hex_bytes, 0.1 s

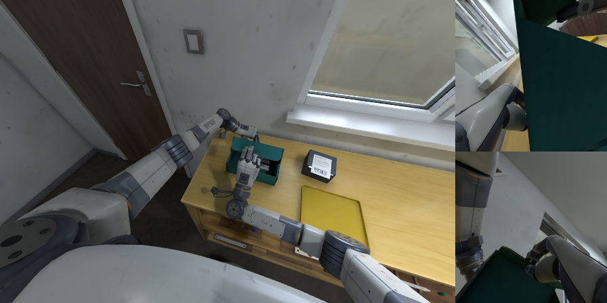R 86 452 399, 33 -3 94, -1 -100 -3, 0, tips 15 42 124, 23 54 125, 6 55 126, -10 43 56, -22 42 51. L 134 575 538, 37 93 -8, -91 38 18, 0, tips 15 -43 123, 24 -50 125, 6 -49 124, -10 -42 58, -21 -41 53. Base. Camera 628, 0 75 66, 100 0 0

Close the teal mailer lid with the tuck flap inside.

800800800800800800FFF800800800800800800800800800800800800800800800800800800800800800FF48008008008008008008008008007F47F77F7800800800800800800
